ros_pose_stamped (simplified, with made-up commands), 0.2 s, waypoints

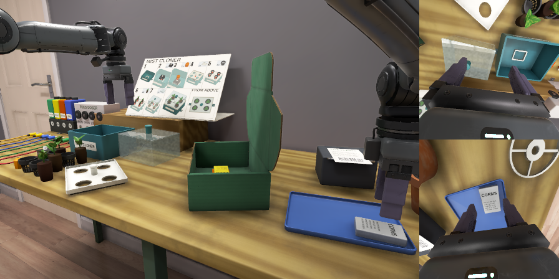R 351 -503 70, 0 0 -100, -100 -9 0, 60. L 428 297 215, 0 0 -100, 0 100 0, 94. Base. Camera -164 -453 294, 82 52 -24, 53 -85 -2
right_pose: {position: {x: 0.3510, y: -0.5027, z: 0.0697}, orientation: {x: 0.740, y: -0.673, z: -0.001, w: 0.001}}
right_gripper: {position: 0.0597}
left_pose: {position: {x: 0.4283, y: 0.2967, z: 0.2148}, orientation: {x: 0.000, y: -1.000, z: 0.000, w: 0.000}}
left_gripper: {position: 0.0940}
base: {forward: 0.0000, left: 0.0000, turn_left: 0.000}

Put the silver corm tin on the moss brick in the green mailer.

right_pose: {position: {x: 0.3487, y: -0.4809, z: 0.0371}, orientation: {x: 0.735, y: -0.678, z: 0.001, w: 0.001}}
left_pose: {position: {x: 0.4281, y: 0.2966, z: 0.2148}, orientation: {x: 0.000, y: -1.000, z: 0.000, w: 0.000}}
base: {forward: 0.0000, left: 0.0002, turn_left: 0.000}
